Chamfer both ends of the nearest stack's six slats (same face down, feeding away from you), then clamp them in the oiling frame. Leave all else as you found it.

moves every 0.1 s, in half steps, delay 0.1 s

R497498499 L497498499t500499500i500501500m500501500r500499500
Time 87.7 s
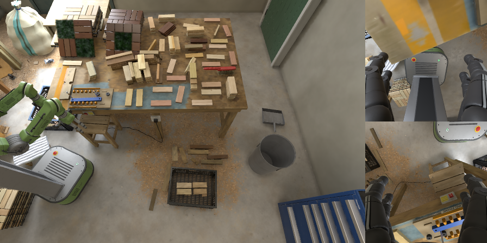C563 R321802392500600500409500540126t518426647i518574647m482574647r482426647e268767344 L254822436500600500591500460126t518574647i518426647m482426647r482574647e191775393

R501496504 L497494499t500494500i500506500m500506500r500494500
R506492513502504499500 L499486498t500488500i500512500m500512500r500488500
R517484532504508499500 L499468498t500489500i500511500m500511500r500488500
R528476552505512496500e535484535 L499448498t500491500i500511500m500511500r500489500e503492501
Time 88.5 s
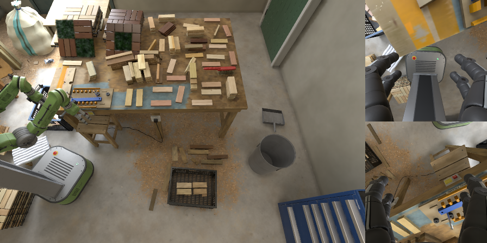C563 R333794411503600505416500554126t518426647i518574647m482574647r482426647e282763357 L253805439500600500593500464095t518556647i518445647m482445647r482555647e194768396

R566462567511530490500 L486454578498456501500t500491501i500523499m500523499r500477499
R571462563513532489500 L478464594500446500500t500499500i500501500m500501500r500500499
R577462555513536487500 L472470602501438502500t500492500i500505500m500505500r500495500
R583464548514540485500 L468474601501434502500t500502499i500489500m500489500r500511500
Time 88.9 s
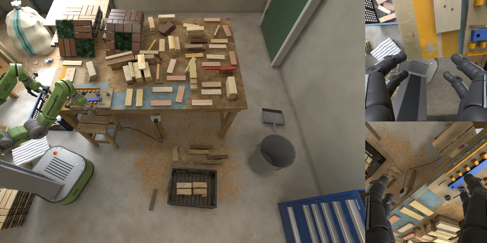C563 R346788423510599511428500569126t518426647i518574647m482574647r482426647e291763367 L250798455500600500600499494080t518552647i518456647m482456647r482544647e198763403

R589466540513544483500 L462474597502430499500r500507500
R593466535513546481500 L456476597502426499500
R590468529511544482500 L451476594502422499500
R581472524509540482500 L446478593503416501500
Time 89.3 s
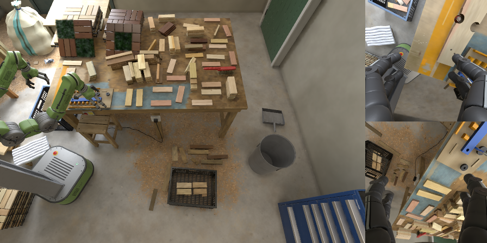C563 R367780433526596513456500590126t518426647i518574647m482574647r482426647e304762379 L241793478500600499586500551089t518553647i518448647m482448647r482552647e201758418

R563480517508532485500 L446480585501418502500
R542486512504522488500 L450482578500426500500
R521490506502512493500 L458486558502442499500
R506494500501504496500 L470490537503462501500
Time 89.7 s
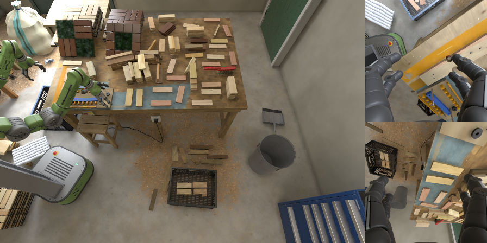C563 R377777436535593510472500596126t518426647i518574647m482574647r482426647e309760384 L231789494500600499549501587089t518553647i518448647m482448647r482553647e200754429

L485494518503480501500
hold
L497498499
hold
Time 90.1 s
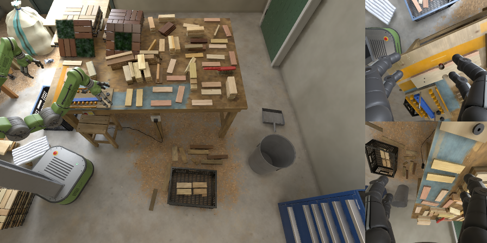C563 R378777436536593510472500596126t518426647i518574647m482574647r482426647e308760383 L229789497500600500540500591089t518553647i518448647m482448647r482553647e200754431

hold
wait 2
R495496497 L497498497
Re485470486 Le494462489
Re501502502 L497498497e493448485
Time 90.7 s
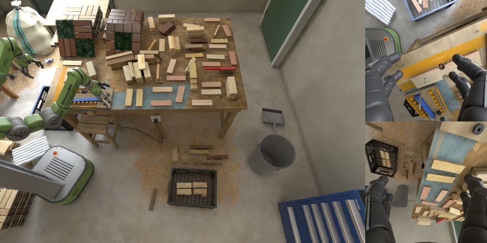C563 R377777436536593510472500596126t518426647i518574647m482574647r482426647e308760383 L229789497500600500541500591089t518553647i518448647m482448647r482553647e200754431

hold
Re487472487
hold
hold
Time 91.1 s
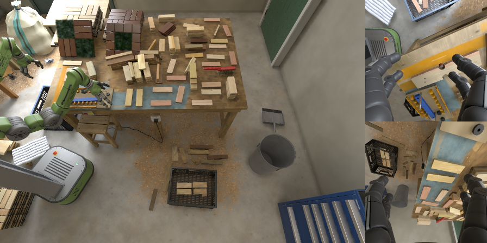C563 R377777436536593510472500596126t518426647i518574647m482574647r482426647e308760384 L229789497500600500541500591089t518553647i518448647m482448647r482553647e199748429

hold
B499498500
B498494500
R499498496 B497489500
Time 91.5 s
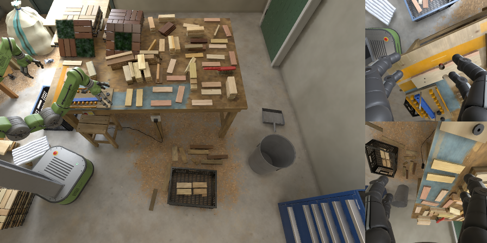C563 R377777436536593510472500596126t518426647i518574647m482574647r482426647e309760383 L229789497500600500541500591089t518553647i518448647m482448647r482553647e199748429

L501496496 B495484500
B494480500
B493476500
B492472500
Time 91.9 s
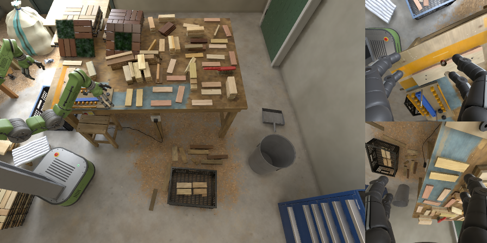C563 R382777432536593510472500596126t518426647i518574647m482574647r482426647e313760379 L234789493500600500541500591089t518553647i518448647m482448647r482553647e204748425

B490468500
B488465500
B487461500
B487457500
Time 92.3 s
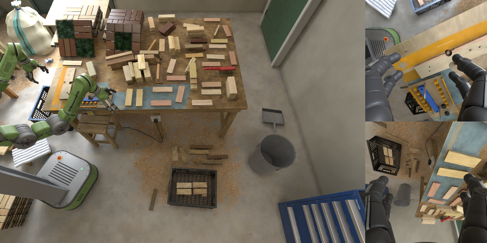C563 R392777423536593510472500596126t518426647i518574647m482574647r482426647e323760371 L244789484500600500541500591089t518553647i518448647m482448647r482553647e214748416

B486453500
B485450500
B483447500
B483445500
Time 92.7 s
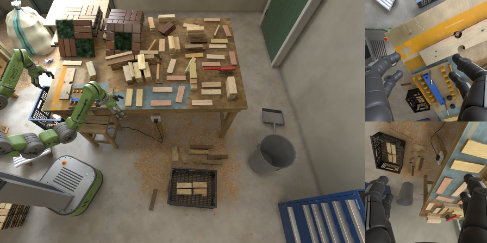C563 R407777410536593510472500596126t518426647i518574647m482574647r482426647e338760357 L259789471500600500541500591089t518553647i518448647m482448647r482553647e229748403

B482442500
B481439500
B480437500
B480435500
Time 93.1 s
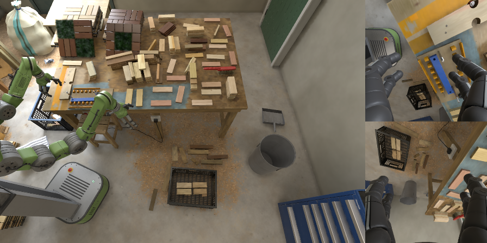C563 R425777394536593510472500596126t518426647i518574647m482574647r482426647e357760341 L277789454500600500541500591089t518553647i518448647m482448647r482553647e247748386

B479433500
B479432500
B478431500
B478430500
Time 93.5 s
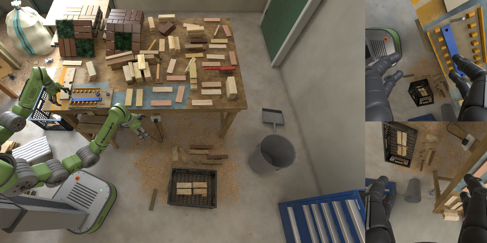C563 R447777375536593510472500596126t518426647i518574647m482574647r482426647e379760322 L299789436500600500541500591089t518553647i518448647m482448647r482553647e269748368

B478429500
B478428500
B478428500
B478429500
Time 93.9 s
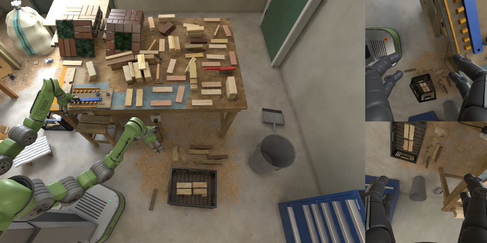C563 R473777352536593510472500596126t518426647i518574647m482574647r482426647e408760297 L325789413500600500541500591089t518553647i518448647m482448647r482553647e298748342

B478430500
B478430500
B479431500
B479432500
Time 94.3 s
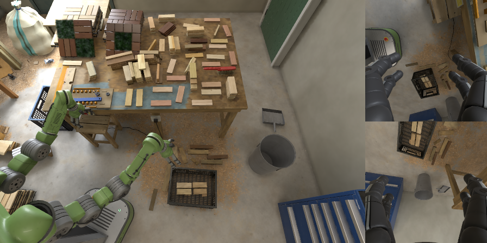C563 R494777334536593510472500596126t518426647i518574647m482574647r482426647e425760282 L346789395500600500541500591089t518553647i518448647m482448647r482553647e315748327

B479434500
B480436500
B481438500
B482440500
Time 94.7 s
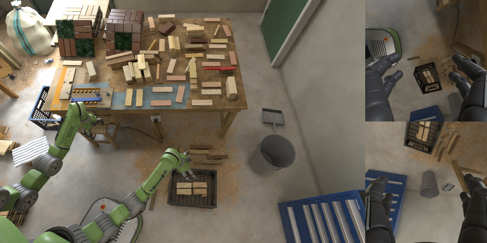C563 R516777315536593510472500596126t518426647i518574647m482574647r482426647e446760263 L367789376500600500541500591089t518553647i518448647m482448647r482553647e337748308

B482442500
B483445500
B483448500
B485451500
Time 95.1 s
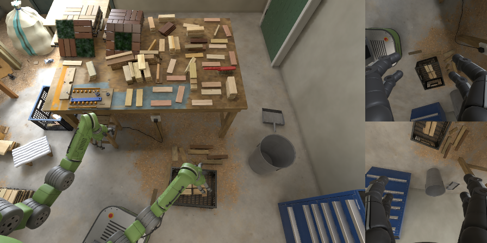C563 R537777297536593510472500596126t518426647i518574647m482574647r482426647e470760243 L389789358500600500541500591089t518553647i518448647m482448647r482553647e360748288

B486454500
B487458500
B488462500
B489466500
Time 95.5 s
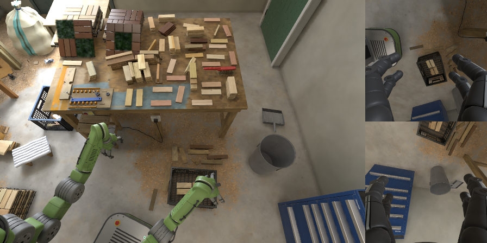C563 R550777286536593510472500596126t518426647i518574647m482574647r482426647e481760233 L402789346499600500541500591089t518553647i518448647m482448647r482553647e371748278

B491469500
B492473500
B493477500
B494482500
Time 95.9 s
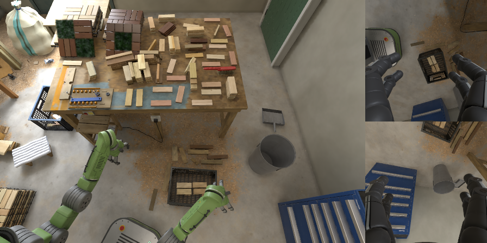C563 R561777276536593510472500596126t518426647i518574647m482574647r482426647e493760223 L413789336500600500541500591089t518553647i518448647m482448647r482553647e383748268

B496486500
B497491500
B498495500
B500496500
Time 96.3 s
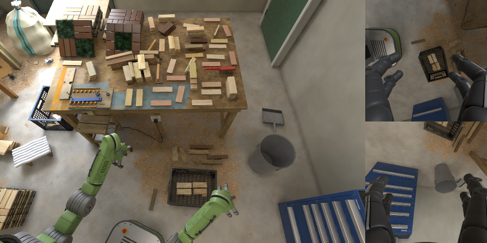C563 R565777272536593510472500596126t518426647i518574647m482574647r482426647e496760220 L417789333499600500541500591089t518553647i518448647m482448647r482553647e387748265

B504491500
B509482500
B514472500
B519463500
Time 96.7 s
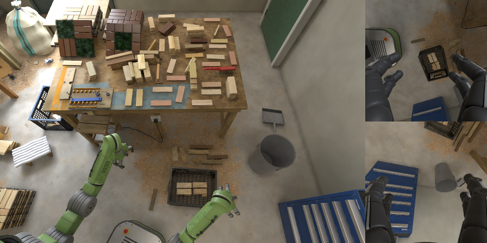C563 R569776272537592510472500596126t518426647i518574647m482574647r482426647e503760220 L421789333500600500541500591089t518553647i518448647m482448647r482553647e394748265

B523455500
B526448500
B528442500
B529439500
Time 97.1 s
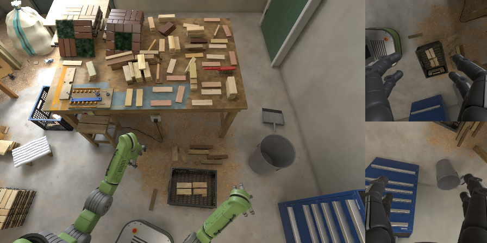C563 R588777273536593510472500596126t518426647i518574647m482574647r482426647e520760221 L440789334500600500541500591089t518553647i518448647m482448647r482553647e410748266

B530438500
B531437499
B531438499
B529440500
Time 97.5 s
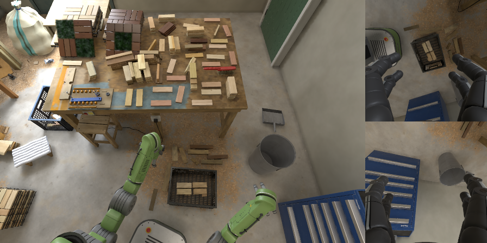C563 R617777274536593510472500596126t518426647i518574647m482574647r482426647e548760222 L469789335500600500541500591089t518553647i518448647m482448647r482553647e439748267

B527445500
B524451500
B521459499
B516466500
